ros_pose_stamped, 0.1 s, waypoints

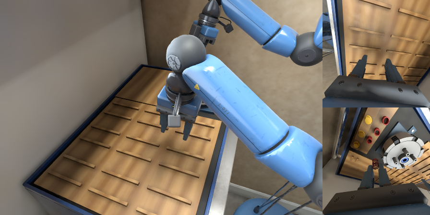R 551 -115 126, 18 31 -93, -86 51 0, 18. L 426 189 81, 13 -1 -99, 96 25 13, 52. Base. Camera 208 501 476, 49 -59 -64, -80 -60 -6
right_pose: {position: {x: 0.5506, y: -0.1152, z: 0.1262}, orientation: {x: -0.487, y: 0.854, z: 0.089, w: 0.159}}
right_gripper: {position: 0.0180}
left_pose: {position: {x: 0.4263, y: 0.1892, z: 0.0814}, orientation: {x: 0.611, y: 0.789, z: 0.036, w: 0.057}}
left_gripper: {position: 0.0515}
base: {forward: 0.0000, left: 0.0000, turn_left: 0.000}

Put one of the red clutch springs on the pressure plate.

right_pose: {position: {x: 0.5117, y: -0.0638, z: 0.1417}, orientation: {x: -0.487, y: 0.854, z: 0.089, w: 0.159}}
right_gripper: {position: 0.0123}
left_pose: {position: {x: 0.4269, y: 0.1891, z: 0.0818}, orientation: {x: 0.611, y: 0.789, z: 0.036, w: 0.057}}
base: {forward: 0.0003, left: -0.0002, turn_left: 0.000}
